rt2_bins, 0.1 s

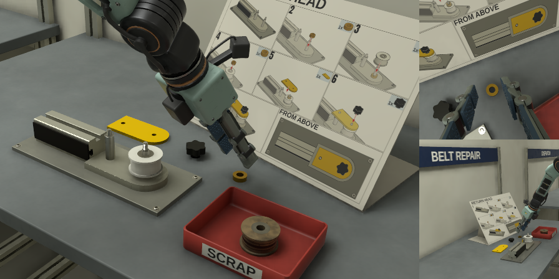R 579 -156 65, 53 -15 -83, -28 -96 0, 42. Camera -68 -547 504, 72 49 -49, 58 -81 5

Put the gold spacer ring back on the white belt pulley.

0 129 128 126 128 128 128 177
